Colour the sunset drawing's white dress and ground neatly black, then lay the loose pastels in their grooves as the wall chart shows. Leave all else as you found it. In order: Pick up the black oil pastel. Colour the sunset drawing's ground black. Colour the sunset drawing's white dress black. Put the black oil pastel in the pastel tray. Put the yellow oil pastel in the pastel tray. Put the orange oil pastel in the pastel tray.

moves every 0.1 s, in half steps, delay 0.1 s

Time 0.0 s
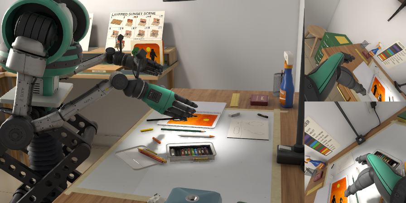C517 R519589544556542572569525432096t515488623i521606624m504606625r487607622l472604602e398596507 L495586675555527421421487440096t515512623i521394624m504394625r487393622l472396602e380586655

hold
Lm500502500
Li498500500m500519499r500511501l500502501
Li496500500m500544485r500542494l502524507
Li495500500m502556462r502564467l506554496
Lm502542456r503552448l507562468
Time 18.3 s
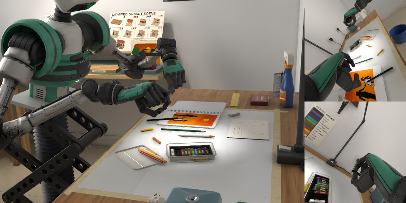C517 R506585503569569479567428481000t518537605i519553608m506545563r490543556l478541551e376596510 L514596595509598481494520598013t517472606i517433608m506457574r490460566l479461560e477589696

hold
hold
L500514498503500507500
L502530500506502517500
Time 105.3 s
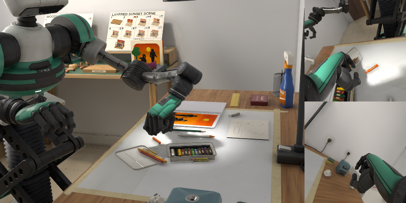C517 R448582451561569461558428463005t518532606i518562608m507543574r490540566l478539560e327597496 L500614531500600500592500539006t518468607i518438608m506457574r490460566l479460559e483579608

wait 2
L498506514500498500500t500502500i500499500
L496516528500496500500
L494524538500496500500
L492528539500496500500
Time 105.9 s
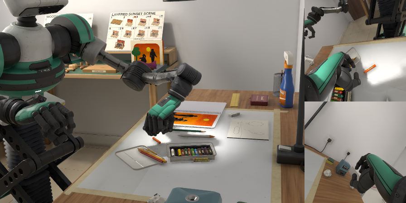C517 R448582451561569462558428463005t518532606i518562608m507543574r490540566l478539560e327597496 L499616535500600500592500540008t518469607i518437608m506457574r490460566l479460559e482582613

L496528530
L498524516
L499514506
hold
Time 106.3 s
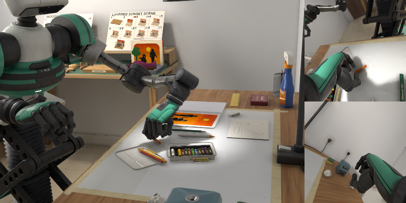C517 R448582451561569461558428463005t518532606i518562608m507543574r490540566l478539560e327597496 L498621540500600500591500541008t518470607i518437608m506457574r490460566l479460559e481585618

hold
hold
L500502500
L500506500
L500510500
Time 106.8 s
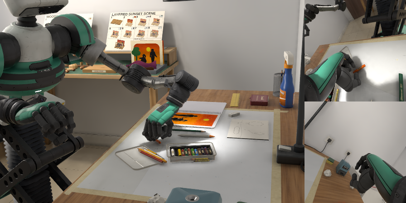C517 R448582451561569461558428463005t518532606i518562608m507543574r490540566l478539560e327597496 L498622540500600500591500541008t518470607i518437608m506457574r490460566l479460559e481585618

L500510500
L500510500
L500510500
L500510500
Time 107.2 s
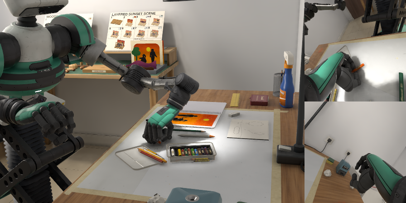C517 R448582451561569461558428463005t518532606i518562608m507543574r490540566l478539560e327597496 L498624540500600500591500541008t518470607i518437608m506457574r490460566l479460559e480586618

L500498500
hold
hold
hold
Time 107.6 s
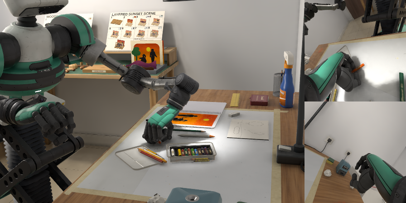C517 R448582451561569461558428463005t518532606i518562608m507543574r490540566l478539560e327597496 L498624540500600500591500541008t518470607i518437608m506457574r490460566l479460559e480586618

hold
Li500499500
L498500502t500495500i501505500
L497500504
L497500506i500505500
L497500504i500505500
